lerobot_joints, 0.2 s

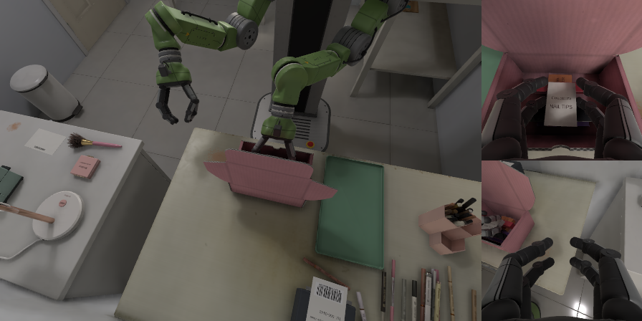R joints 34 -24 59 93 74 -113 89, 527 -320 154, 72 23 -66, 31 -95 0, 26, tips 18 -21 147, 18 21 146, -18 21 146, -18 -21 146. L joints -35 -11 52 70 1 -85 146, 595 -42 68, 72 -4 -69, -5 -100 0, 43, tips 18 30 147, 18 -29 147, -18 -31 147, -18 30 146. Torso joints 592. Base. Camera 888 -16 691, -43 -17 -89, -22 97 -8
{"right_j1.pos": 34.0, "right_j2.pos": -23.5, "right_j3.pos": 59.1, "right_j4.pos": 93.2, "right_j5.pos": 73.6, "right_j6.pos": -113.4, "right_j7.pos": 89.1, "right_grip.pos": 20, "right_thumb_x.pos": 18.4, "right_thumb_y.pos": -20.9, "right_thumb_z.pos": 146.9, "right_index_x.pos": 18.4, "right_index_y.pos": 20.8, "right_index_z.pos": 146.3, "right_middle_x.pos": -18.4, "right_middle_y.pos": 20.9, "right_middle_z.pos": 146.3, "right_ring_x.pos": -18.4, "right_ring_y.pos": -20.9, "right_ring_z.pos": 146.3, "left_j1.pos": -34.7, "left_j2.pos": -10.7, "left_j3.pos": 52.4, "left_j4.pos": 70.3, "left_j5.pos": 1.0, "left_j6.pos": -85.2, "left_j7.pos": 145.8, "left_grip.pos": 34, "left_thumb_x.pos": 18.4, "left_thumb_y.pos": 29.6, "left_thumb_z.pos": 146.8, "left_index_x.pos": 18.4, "left_index_y.pos": -29.2, "left_index_z.pos": 146.7, "left_middle_x.pos": -18.4, "left_middle_y.pos": -30.7, "left_middle_z.pos": 146.7, "left_ring_x.pos": -18.4, "left_ring_y.pos": 30.1, "left_ring_z.pos": 146.4, "t1.pos": 591.5, "forward.pos": 0.0, "left.pos": 0.0, "turn_left.pos": 0.0}

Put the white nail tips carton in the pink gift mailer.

{"right_j1.pos": 34.1, "right_j2.pos": -23.5, "right_j3.pos": 59.1, "right_j4.pos": 93.2, "right_j5.pos": 73.6, "right_j6.pos": -113.4, "right_j7.pos": 89.1, "right_grip.pos": 21, "right_thumb_x.pos": 18.4, "right_thumb_y.pos": -21.0, "right_thumb_z.pos": 146.4, "right_index_x.pos": 18.4, "right_index_y.pos": 21.2, "right_index_z.pos": 146.2, "right_middle_x.pos": -18.4, "right_middle_y.pos": 21.3, "right_middle_z.pos": 146.2, "right_ring_x.pos": -18.4, "right_ring_y.pos": -21.2, "right_ring_z.pos": 146.2, "left_j1.pos": -34.7, "left_j2.pos": -10.8, "left_j3.pos": 52.4, "left_j4.pos": 70.3, "left_j5.pos": 1.0, "left_j6.pos": -85.2, "left_j7.pos": 145.8, "left_grip.pos": 36, "left_thumb_x.pos": 18.4, "left_thumb_y.pos": 32.2, "left_thumb_z.pos": 146.8, "left_index_x.pos": 18.4, "left_index_y.pos": -32.4, "left_index_z.pos": 146.8, "left_middle_x.pos": -18.4, "left_middle_y.pos": -20.7, "left_middle_z.pos": 144.2, "left_ring_x.pos": -18.4, "left_ring_y.pos": 20.6, "left_ring_z.pos": 144.0, "t1.pos": 591.5, "forward.pos": 0.1, "left.pos": 0.1, "turn_left.pos": 0.0}
